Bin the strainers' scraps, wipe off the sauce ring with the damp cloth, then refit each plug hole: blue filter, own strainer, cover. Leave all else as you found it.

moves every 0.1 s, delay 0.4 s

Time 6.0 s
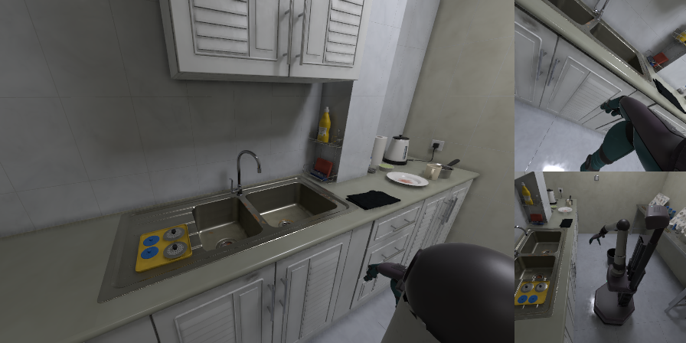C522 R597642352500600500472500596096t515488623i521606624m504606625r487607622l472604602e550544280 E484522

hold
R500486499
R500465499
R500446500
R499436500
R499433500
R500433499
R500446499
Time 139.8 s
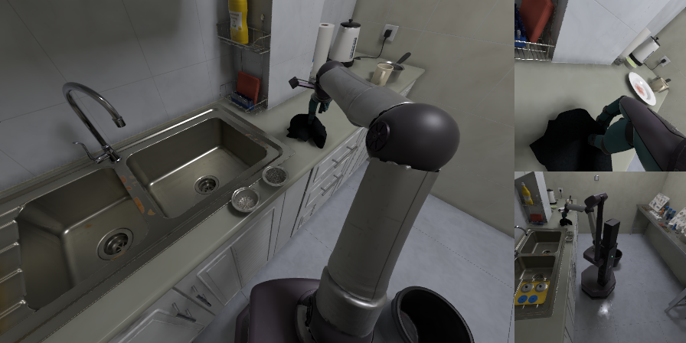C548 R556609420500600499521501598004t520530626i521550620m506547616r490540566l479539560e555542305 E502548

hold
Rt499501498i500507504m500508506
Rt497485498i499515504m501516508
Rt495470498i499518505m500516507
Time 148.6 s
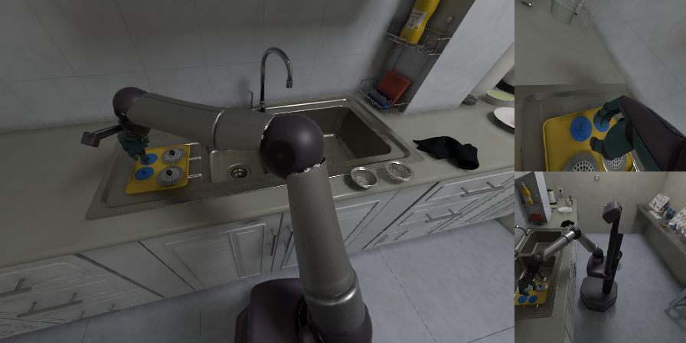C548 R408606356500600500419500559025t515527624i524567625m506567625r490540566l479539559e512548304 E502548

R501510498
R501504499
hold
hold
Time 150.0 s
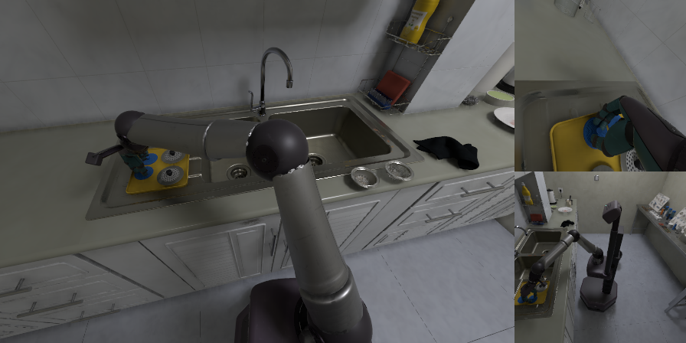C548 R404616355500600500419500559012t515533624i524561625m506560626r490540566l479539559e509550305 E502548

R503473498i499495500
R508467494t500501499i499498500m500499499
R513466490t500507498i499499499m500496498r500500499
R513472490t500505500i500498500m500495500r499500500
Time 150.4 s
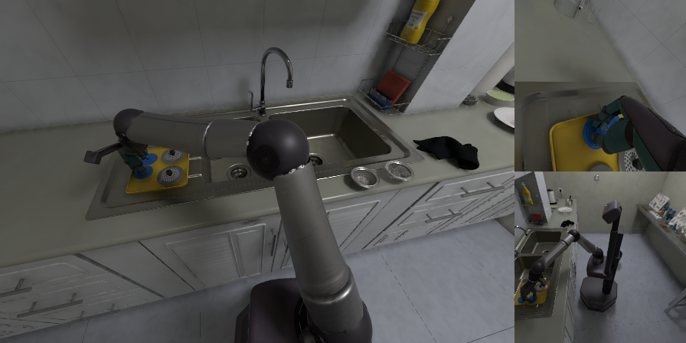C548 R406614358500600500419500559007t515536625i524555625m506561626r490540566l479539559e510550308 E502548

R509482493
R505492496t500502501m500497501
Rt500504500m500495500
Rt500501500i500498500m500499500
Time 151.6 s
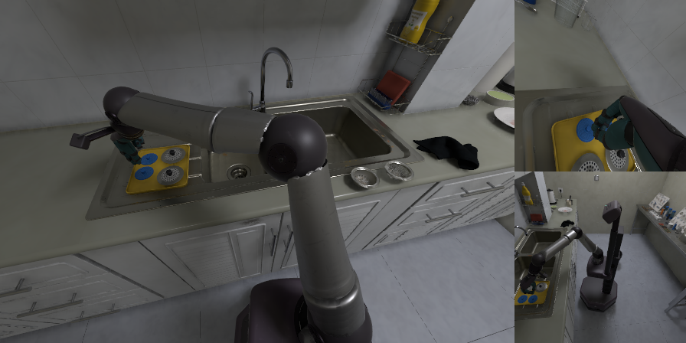C548 R409601352500600500419500559000t515543624i524550625m507552625r490540562l479540556e513545301 E502548

R508502510t500495500i501506500m500506500r500500502l500500502
R511503513t500487501i501513501m500513500r500499505
R510502511t500485500i501515500m500513500
R506501505i499512500r500500502l500500502
Rt500495500r500500502
hold
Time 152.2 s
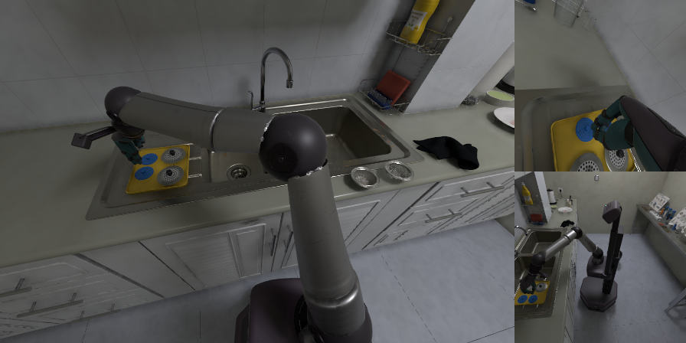C548 R410602354500600500419500559000t515540624i524553626m506555625r490541561l478540555e514545302 E502548

Rr500500501l500500501
hold
hold
R489512497l501499501
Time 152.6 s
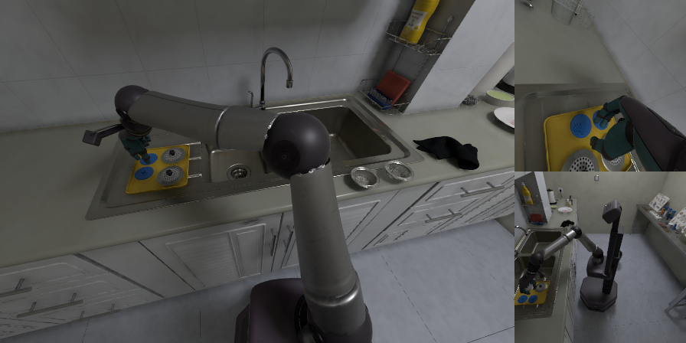C548 R411602356500600500419500559025t515527624i524567626m506566625r490540565l478540558e515545303 E502548

R478525495
R477534495
R485532496
R494525498
R499518499
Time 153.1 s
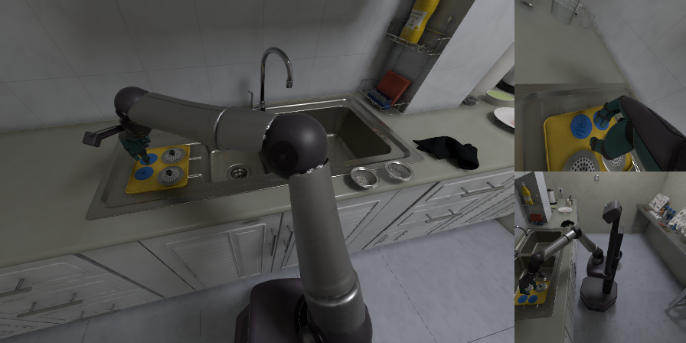C548 R410604356500600500419500559025t515527624i524567626m506566625r490540566l478540559e514546303 E502548

R500511499
hold
hold
hold
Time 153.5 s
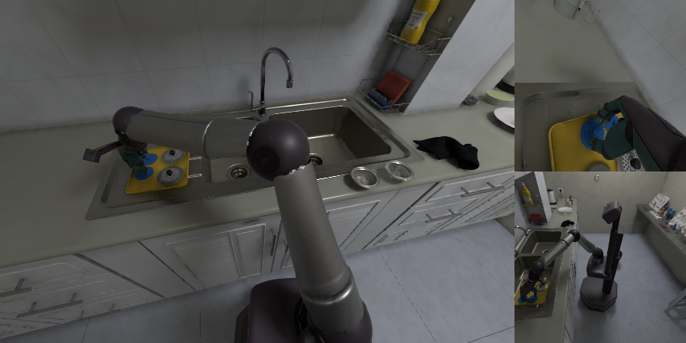C547 R404613359500600500419500558025t515527624i524567626m506566625r490540566l479539559e508548309 E502548

R501500499t500505500i500494500m500496500
hold
Rt500505500i500494500m500496500
Rt500505500i500494500m500495500
Rt500505500i500494500
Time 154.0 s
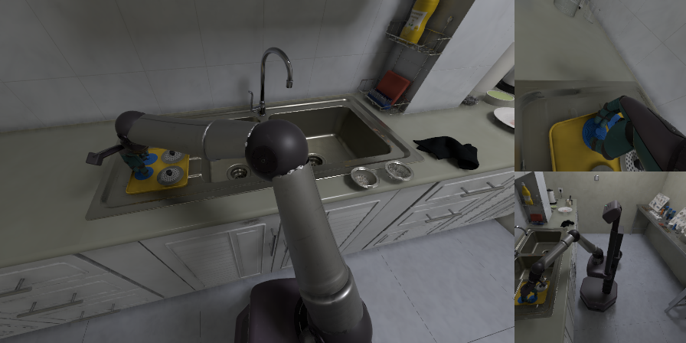C548 R404616355500600500419500559024t515527624i524566626m506566625r490540566l479539559e508550305 E502548

R501499499t500505500i500494500m500495501
R501495498t500505499i500493499m500495500
R501489498t500501500i500494500m500495500
R501480498t500504499i500498499m500498499
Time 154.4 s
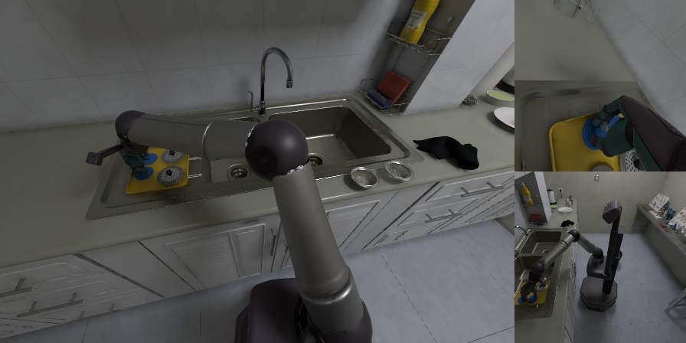C548 R404616355500600500419500559011t515533625i524559626m506560625r490540566l479539559e508550305 E502548

R503472497t501509497i499497498m499496497r500500498l500500499e504497499
R508467494t501515495i498496497m499495496r500500497l500500497
R514466491t501510497i499498499m500496498l501500497
R513472491m500495498r500500497
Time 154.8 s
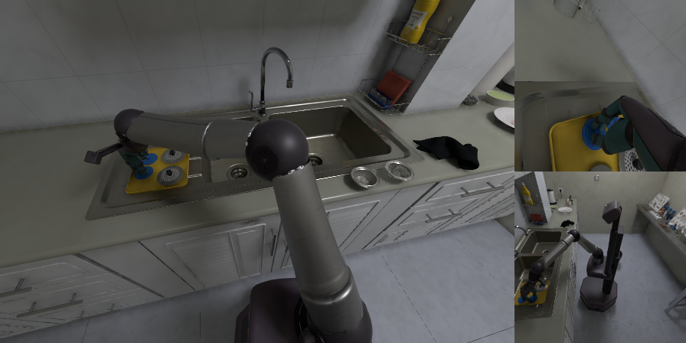C548 R406614358500600500419500559006t515534625i524552626m507557626r490540566l479539559e510550308 E502548

R509482493t500507498r500500497l501501498
Ri499497499l501500498
Rr500500497l500500498
R502498499l500500498
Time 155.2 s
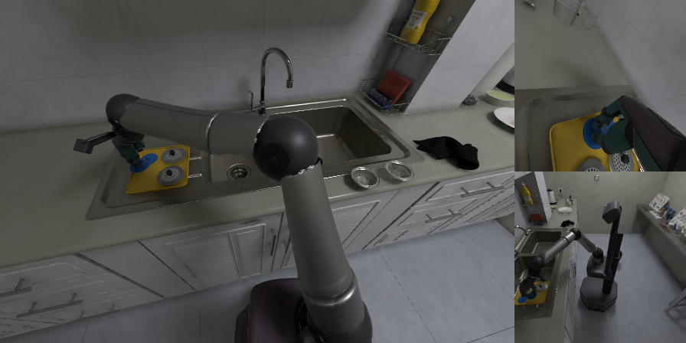C548 R407606354500600500419500558004t516537624i523553625m506558625r490540563l479539557e511548304 E502548

hold
Rt499508498r500501498l500501498
hold
hold
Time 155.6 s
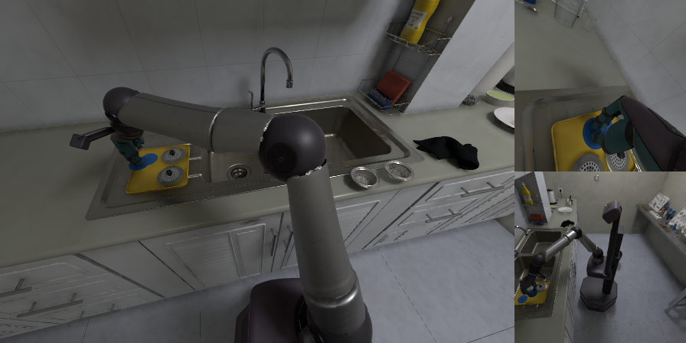C548 R408601352500600500419500559004t516537624i523553625m506557625r490540560l479540554e513545302 E502548

R523499506500504500500r500501498l500501499
R546499514500507500500
R565499520500510500500
R570500521500511500500i500498499r499502499
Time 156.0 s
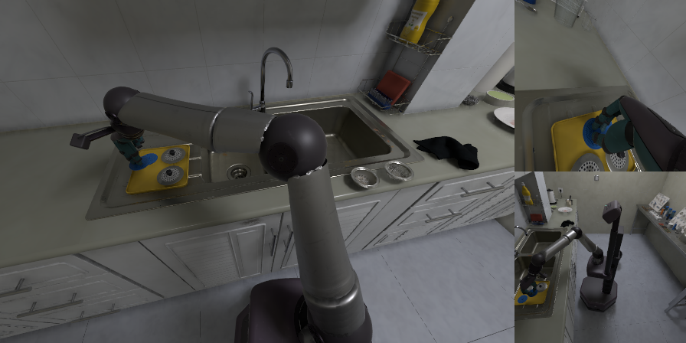C548 R409601352500600500419500559004t515536624i523553625m506558625r490540558l479541552e513545301 E502548

R571500522500512500500
R571500522500512500500
R571500522500513500500
R571500522500514500500
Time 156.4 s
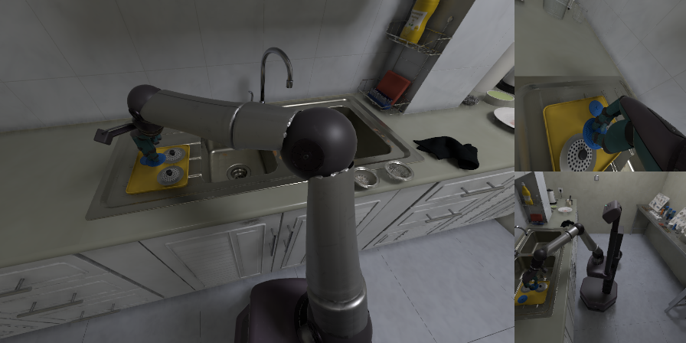C548 R426601358500600500425500566004t515537624i523553625m506558625r490542556l478541551e524539297 E502548

R571500522500515500500
R572500522500515500500
R572500522500516499500
R571500522500516499500
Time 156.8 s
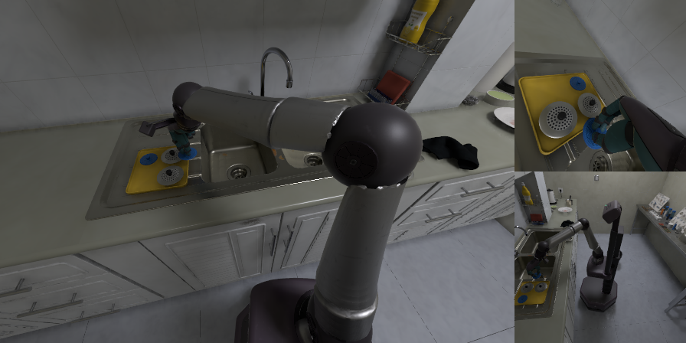C548 R449602366499600500435500576004t515537624i524552625m506558625r490543556l478542551e535534289 E502548

R571500521500516499500
R571500522500516500500
R572500522500516500500
R572499522500516500500
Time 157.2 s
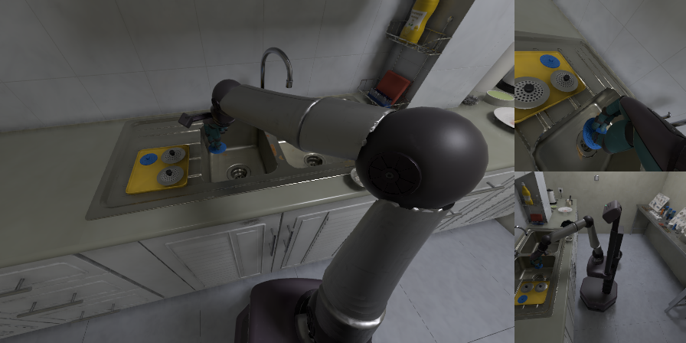C548 R472602373500600500450500587004t515537624i524552625m506558625r490543556l478542551e540532281 E502548

R572500522500516500500
R571500521500516500500e511501501
R571500522500516500500
R571500522500516499500t499508497i500499500m500494497
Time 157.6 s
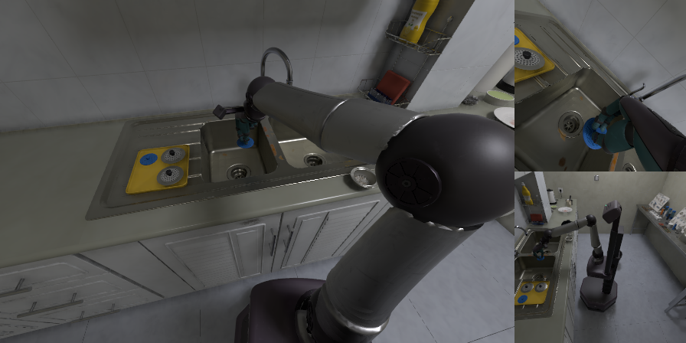C548 R495602381500600500467500594004t515537624i524552625m506558625r490543556l478542551e543531277 E502548

R571500522500516499500
R571500521500515499500
R571501522500515500500
R571503522501515500500
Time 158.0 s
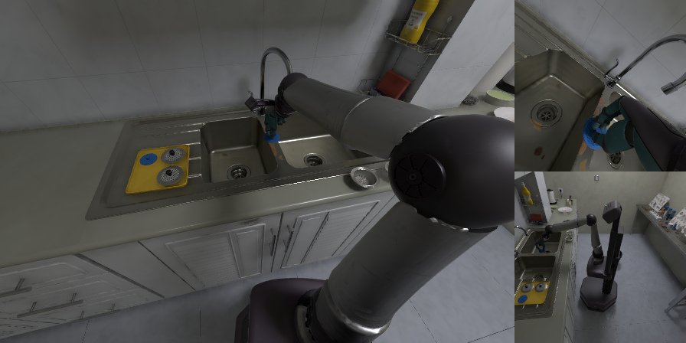C548 R519605391499600500485500599004t515537624i524553625m506558625r490543556l478542551e547534280 E502548

R569508523501514500500
R568515523500513500500
R563526524500512500500
R556536524500510499500
